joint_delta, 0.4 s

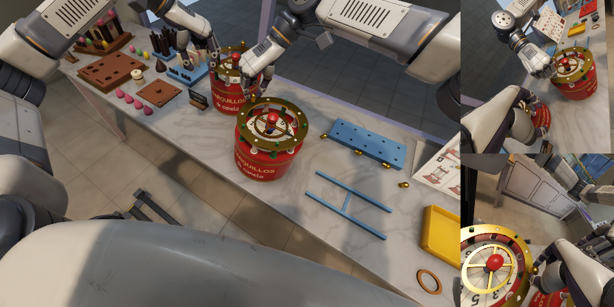R joints 100 11 -95 68 134 -77 -73, 530 64 218, 3 1 -100, -57 82 -1, 6, tips 15 31 124, 16 60 126, 6 45 63, -10 43 56, -22 42 51. L joints 85 55 -63 96 104 -79 -23, 547 217 272, 0 0 -100, -42 91 0, 37, tips 15 -21 124, 24 -73 126, 6 -73 125, -10 -40 66, -21 -39 59. Torso joints 632. Camera 118 18 550, 53 14 -84, 26 -97 0

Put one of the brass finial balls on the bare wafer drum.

R493501499503495505499494t501511497i501488496m500499501r500500500l500500500 Lt500500500i500500500m500500500r500500500l500500500
